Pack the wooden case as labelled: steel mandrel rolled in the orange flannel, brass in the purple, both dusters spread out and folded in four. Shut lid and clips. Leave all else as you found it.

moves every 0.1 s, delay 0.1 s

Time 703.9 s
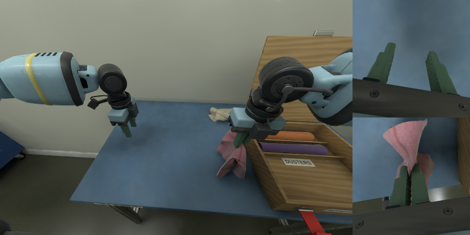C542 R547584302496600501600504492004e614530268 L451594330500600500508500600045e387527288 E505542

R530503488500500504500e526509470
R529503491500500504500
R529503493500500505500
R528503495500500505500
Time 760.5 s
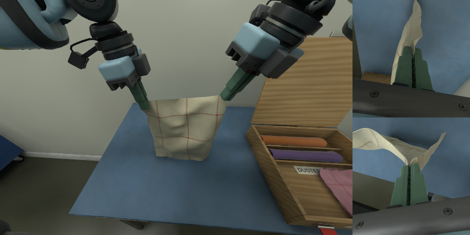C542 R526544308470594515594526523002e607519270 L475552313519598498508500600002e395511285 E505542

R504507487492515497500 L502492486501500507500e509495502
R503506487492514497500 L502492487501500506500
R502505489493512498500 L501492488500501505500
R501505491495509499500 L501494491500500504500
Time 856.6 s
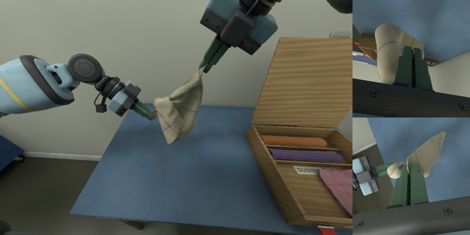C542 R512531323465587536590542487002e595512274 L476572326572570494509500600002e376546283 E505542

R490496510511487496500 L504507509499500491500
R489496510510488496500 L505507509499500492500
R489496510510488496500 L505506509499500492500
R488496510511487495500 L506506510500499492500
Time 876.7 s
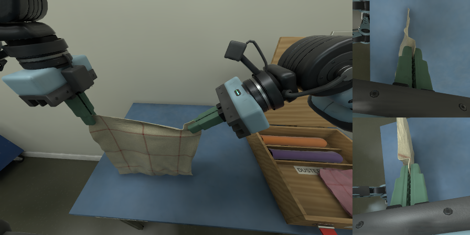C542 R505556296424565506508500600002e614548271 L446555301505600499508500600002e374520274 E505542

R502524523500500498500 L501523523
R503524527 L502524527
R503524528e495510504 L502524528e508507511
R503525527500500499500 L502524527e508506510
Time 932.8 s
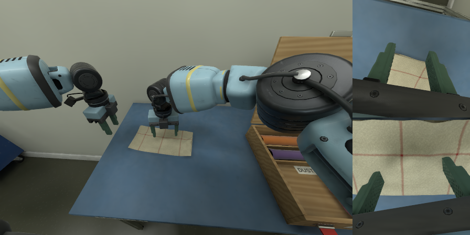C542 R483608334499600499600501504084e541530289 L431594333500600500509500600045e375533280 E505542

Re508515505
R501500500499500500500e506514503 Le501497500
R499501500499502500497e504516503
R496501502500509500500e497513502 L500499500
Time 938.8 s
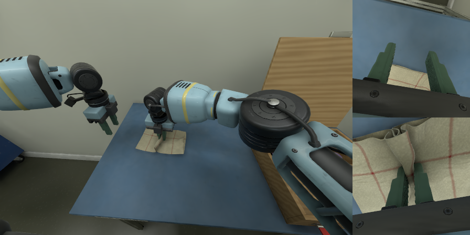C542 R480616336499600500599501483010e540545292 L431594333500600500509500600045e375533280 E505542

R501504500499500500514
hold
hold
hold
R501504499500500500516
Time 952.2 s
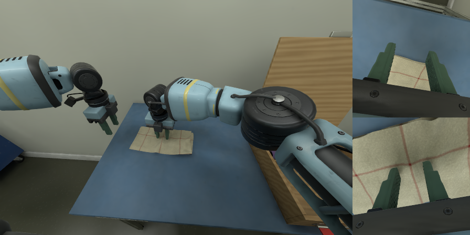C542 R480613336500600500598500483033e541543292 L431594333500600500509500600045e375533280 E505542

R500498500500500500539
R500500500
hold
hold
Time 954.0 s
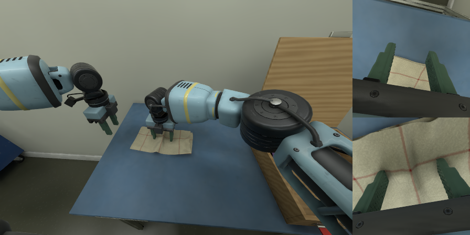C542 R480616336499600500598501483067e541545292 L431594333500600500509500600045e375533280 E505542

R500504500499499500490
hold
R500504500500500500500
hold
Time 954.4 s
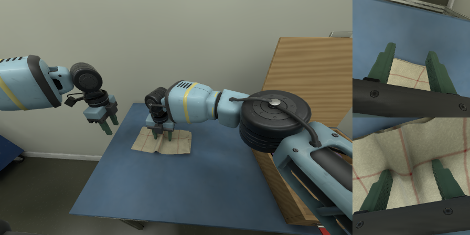C542 R480616336499600500599501483057e541545292 L431594333500600500509500600045e375533280 E505542

R500504500500500500490
hold
R500504499500500500497
hold
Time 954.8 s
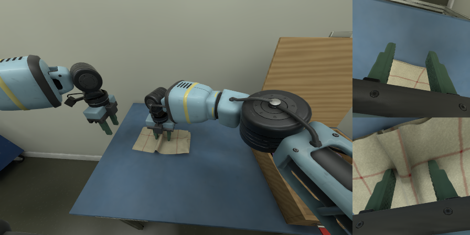C542 R480616336499600500599501483047e541545292 L431594333500600500509500600045e375533280 E505542

R500504500500500500490
hold
hold
hold
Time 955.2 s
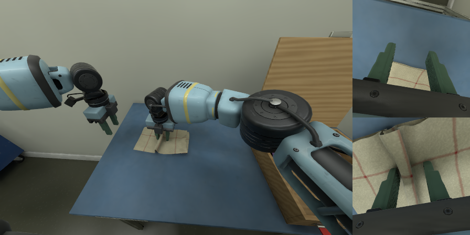C542 R480616336499600500599501483035e541545292 L431594333500600500509500600045e375533280 E505542

R500504500499500500490
hold
R500504500500500500500
hold
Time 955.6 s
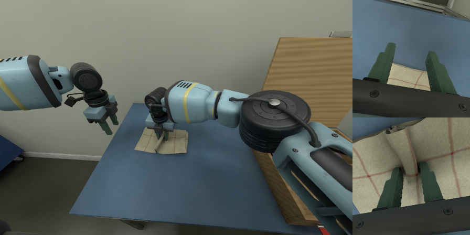C542 R480616336499600500599501483025e541545292 L431594333500600500509500600045e375533280 E505542

hold
hold
R500504500500500500513
hold
R501504500
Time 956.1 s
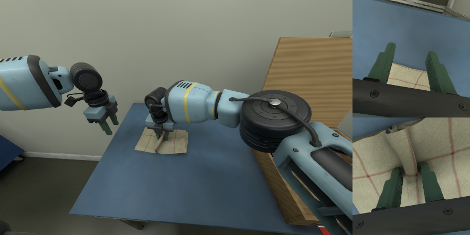C542 R480616336499600500598501483033e541545292 L431594333500600500509500600045e375533280 E505542

hold
R501504500500500500512
hold
hold
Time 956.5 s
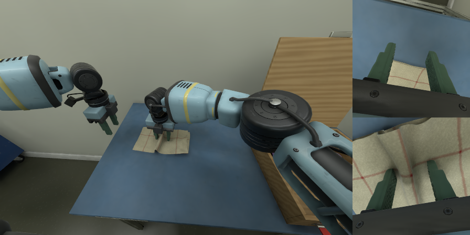C542 R480616336499600500598501483050e541545292 L431594333500600500509500600045e375533280 E505542

hold
R501504500500500500510
hold
hold
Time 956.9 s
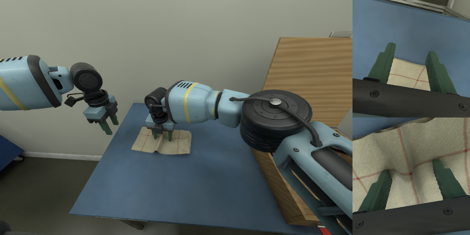C542 R480616336499600500598501483059e541545292 L431594333500600500509500600045e375533280 E505542

hold
R500504500499500500507
hold
hold
hold
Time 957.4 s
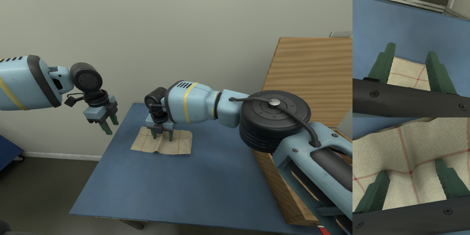C542 R480616336499600500598501483066e541545292 L431594333500600500509500600045e375533280 E505542

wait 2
R501500500
R500496500500500500497
R500492500
R500490500500500500486
R500492500
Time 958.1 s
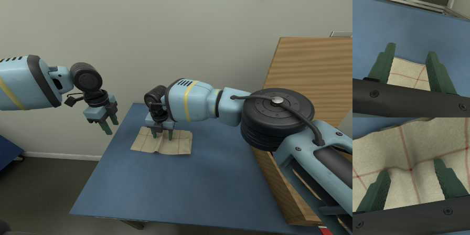C542 R480614336499600500598501483056e541544292 L431594333500600500509500600045e375533280 E505542

R500495500
R500497500
hold
hold
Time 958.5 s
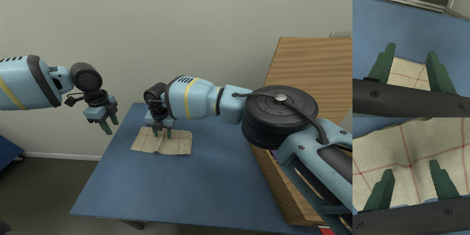C542 R480612336499600500598501483050e541543292 L431594333500600500509500600045e375533280 E505542

R500500500500500500485
hold
hold
hold
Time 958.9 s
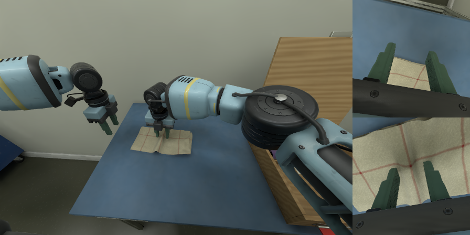C542 R480612336499600500598501483035e541543292 L431594333500600500509500600045e375533280 E505542

hold
R500502500
R500504500
R500507500
R500508500
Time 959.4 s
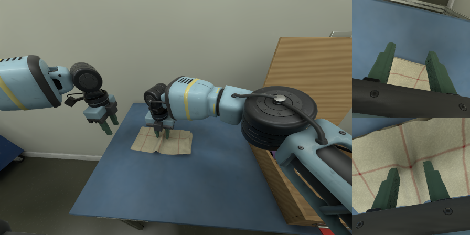C542 R480613336499600500598501483035e541543292 L431594333500600500509500600045e375533280 E505542

R500508499
R500507500
R500506500
R500505500
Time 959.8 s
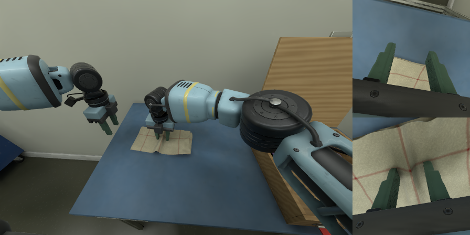C542 R480616336499600500598501483035e541545292 L431594333500600500509500600045e375533280 E505542

hold
hold
R500504500500500500490
R500504500500500500490
R500504500500500500490
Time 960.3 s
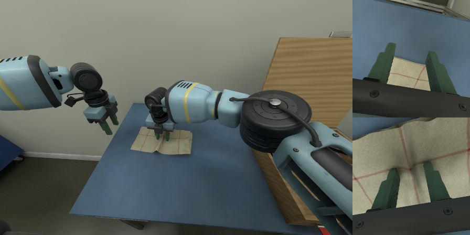C542 R480616336499600500598501483033e541545292 L431594333500600500509500600045e375533280 E505542

hold
R501504500500500499492
hold
R500504500500500499493
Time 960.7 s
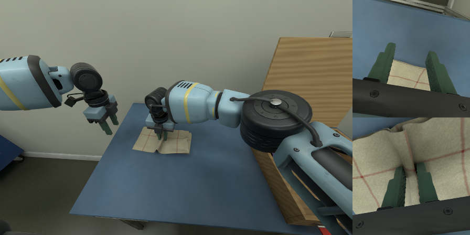C542 R480616336499600500598501483016e541545292 L431594333500600500509500600045e375533280 E505542

hold
R501504500499500500494
R501504500499500500494
R501504500500500500495
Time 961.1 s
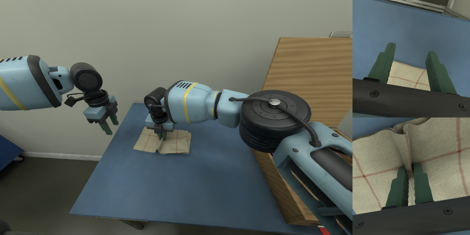C542 R480616336500600500598500483010e541545292 L431594333500600500509500600045e375533280 E505542

R500504500500500500495
R500504500500500500495
hold
hold
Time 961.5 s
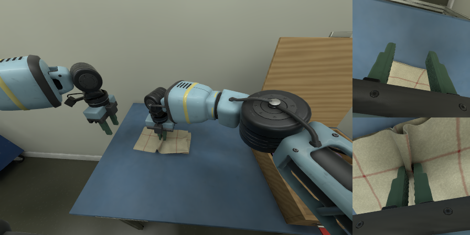C542 R480616336500600500598500483009e541545292 L431594333500600500509500600045e375533280 E505542

R501504500499500500512
hold
hold
hold
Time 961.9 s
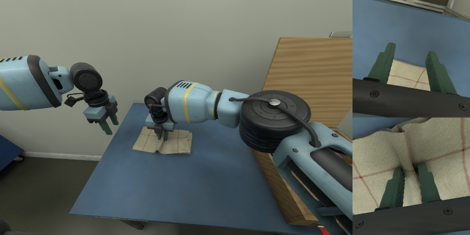C542 R480616336500600500598500483021e541545292 L431594333500600500509500600045e375533280 E505542

R500504500500500500511
hold
hold
hold
R500503500500500500508
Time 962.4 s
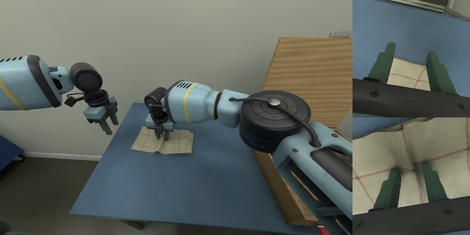C542 R480616336499600500598501483032e541545292 L431594333500600500509500600045e375533280 E505542

hold
R500504500
hold
R501504500500500500506
hold
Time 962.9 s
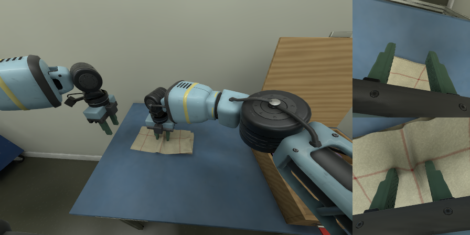C542 R480616336499600500598501483039e541545292 L431594333500600500509500600045e375533280 E505542

R500503500
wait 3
R501503500500500500506
R501504500
hold
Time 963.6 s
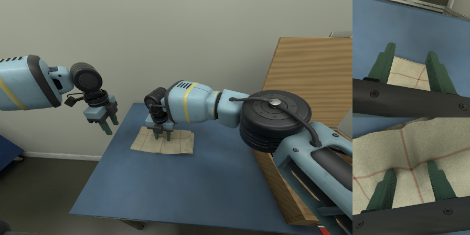C542 R480616336499600500598501483050e541545292 L431594333500600500509500600045e375533280 E505542

hold
R500504500499500500506
hold
hold
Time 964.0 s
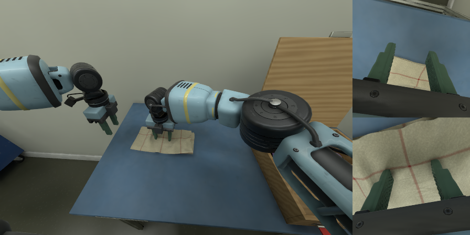C542 R480616336499600500598501483055e541545292 L431594333500600500509500600045e375533280 E505542

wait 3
R500500500
R500496500500500500503
R499493500
R498493500500500500508
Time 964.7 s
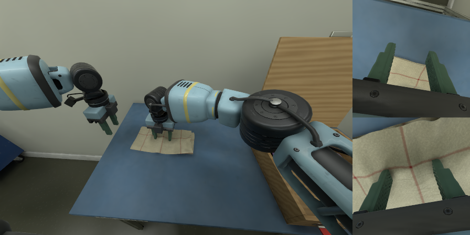C542 R480615336499600500598501483058e541545292 L431594333500600500509500600045e375533280 E505542

R497495500
R496498501
R496501501
R498503500
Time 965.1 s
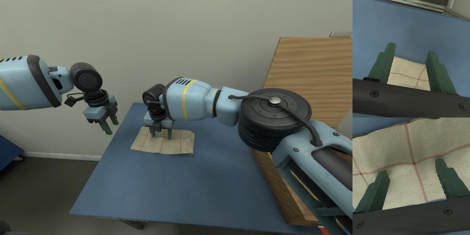C542 R479614336499600500598501483066e540544291 L431594333500600500509500600045e375533280 E505542

R499505500
R500506500
R500507500
R500506500
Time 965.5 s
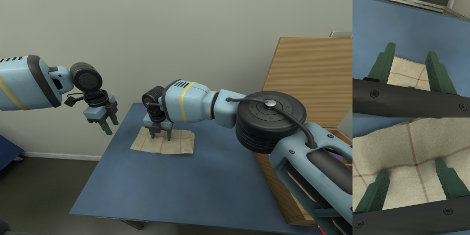C542 R478616336499600499598501483066e539546291 L431594333500600500509500600045e375533280 E505542

R500505500
R500505500
R500505500
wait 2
R500505500500500500490
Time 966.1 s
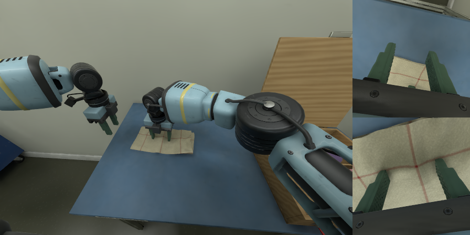C542 R478616336499600500598501483066e539546291 L431594333500600500509500600045e375533280 E505542

R500505500500500500490
R500505500500500500496
R500505500500500500503
R500505500500500500490
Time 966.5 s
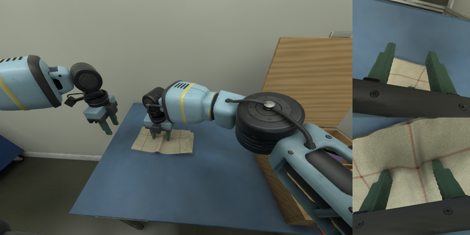C542 R478616336499600500598501483059e539546291 L431594333500600500509500600045e375533280 E505542

R500505500500500500490
hold
hold
R500505500500499500490
R500505500500499500490
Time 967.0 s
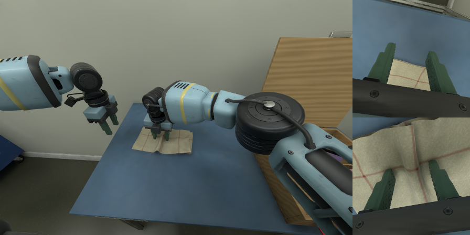C542 R478616336499600500598501483049e539546291 L431594333500600500509500600045e375533280 E505542

hold
hold
R501505499500500500490
R501505499500500500490
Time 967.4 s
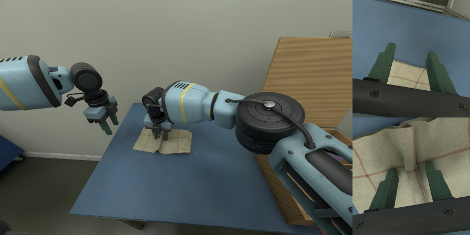C542 R478616336499600500599501483039e539546291 L431594333500600500509500600045e375533280 E505542

R500505500
R499505500499500500503
R500505500499500500490
R500505500500500500490
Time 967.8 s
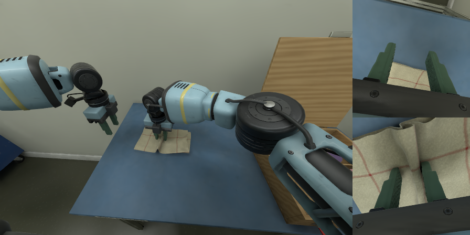C542 R478616336499600500599501483029e539546291 L431594333500600500509500600045e375533280 E505542

hold
R500505500500500500504
hold
hold
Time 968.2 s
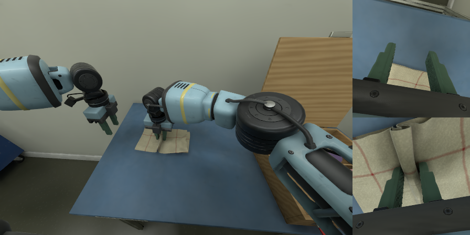C542 R478616336499600500599501483024e539546291 L431594333500600500509500600045e375533280 E505542

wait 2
R500505499500500500490
R500505499500500500490
hold
R500505500
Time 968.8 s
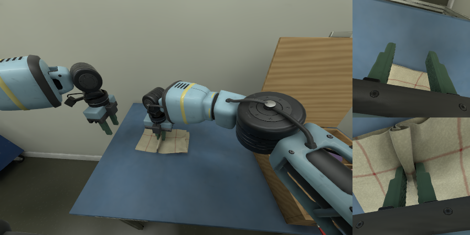C542 R478616336499600500599501483015e539546291 L431594333500600500509500600045e375533280 E505542

R500505500499500500494
hold
hold
hold
R500504500500500500494
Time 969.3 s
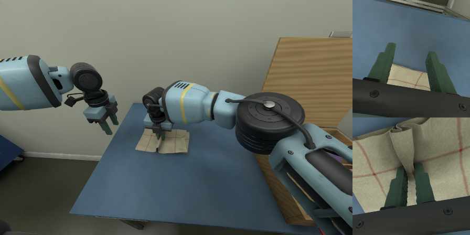C542 R478616336499600500599501483012e539546291 L431594333500600500509500600045e375533280 E505542

R500504500500500500494
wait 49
R501503500
hold
hold
R501501500
R501499500
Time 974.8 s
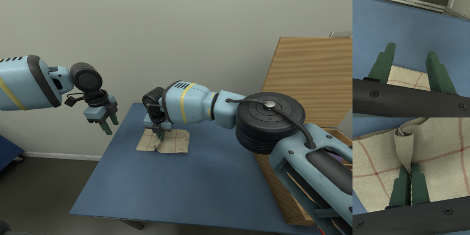C542 R478616336499600500599501483004e539546291 L431594333500600500509500600045e375533280 E505542

R501494500
R500489500
R500485500
R500483499
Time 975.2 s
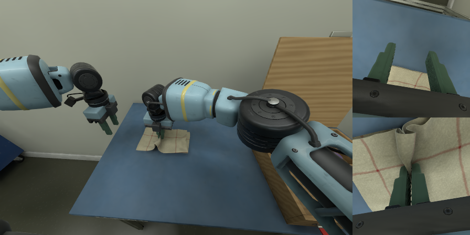C542 R478613336499600500599501483004e539545291 L431594333500600500509500600045e375533280 E505542

R500480499
R501476499
R503473498
R504471497500499500500
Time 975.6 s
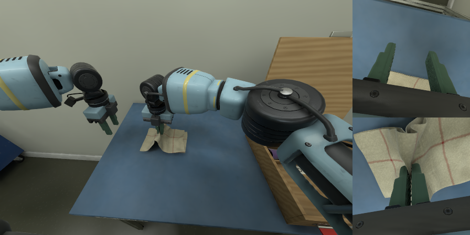C542 R479604335499600500599501483004e541540291 L431594333500600500509500600045e375533280 E505542

R505473495
R507476494
R511478492499499500500
R515480489499498500500
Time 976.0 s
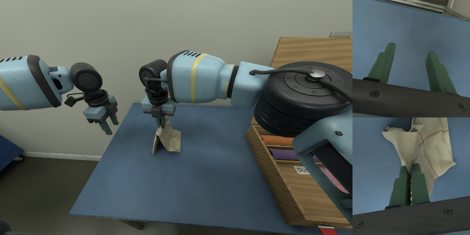C542 R482591333499600500599501485004e546531291 L431594333500600500509500600045e375533280 E505542

R520483486500498500500e526481498
R524486484
R526489483500499500500
R525492483499498500500
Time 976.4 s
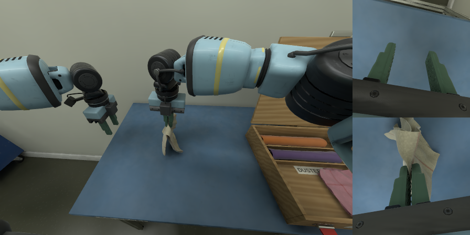C542 R492584326499600500599501487004e560524289 L431594333500600500509500600045e375532280 E505542

R525495482
R526497482499499499500
R527497481500499500500
R528497481500498500500
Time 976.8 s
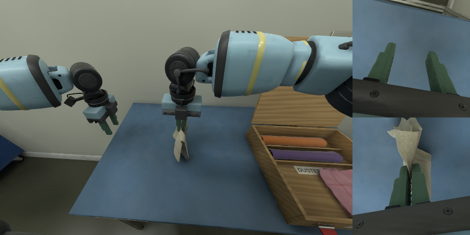C542 R503582318499600500599501489004e573520287 L431594333500600500509500600045e375532280 E505542

R527498482
R524499483
R520499486499499500500
R514500490
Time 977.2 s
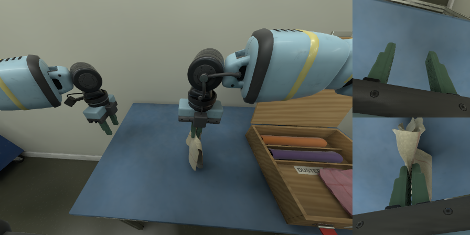C542 R513582311499600500600501491004e583519284 L431594333500600500509500600045e375532280 E505542

R507500495
hold
R500500500
hold
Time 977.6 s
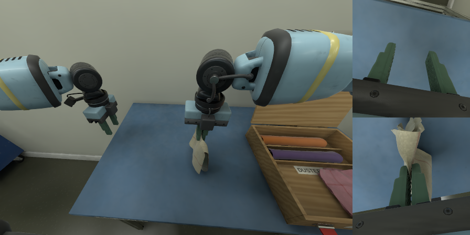C542 R516582309499600500600501491004e587519282 L431594333500600500509500600045e375532280 E505542

hold
hold
hold
hold
